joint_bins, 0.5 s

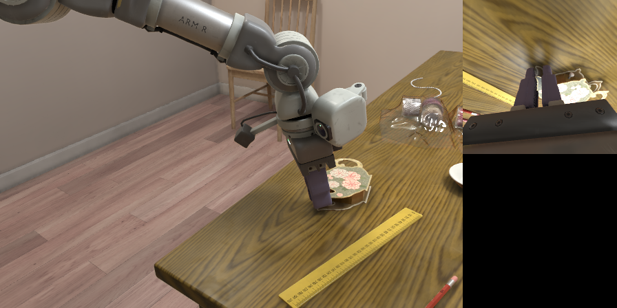R joints 29 81 -7 37 10 50 -6, 654 -371 26, 18 -10 -98, 47 88 0, 13. Torso joints 72. Camera 261 -762 391, 46 76 -46, 83 -55 -8

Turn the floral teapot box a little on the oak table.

131 124 133 133 127 127 111 23 128
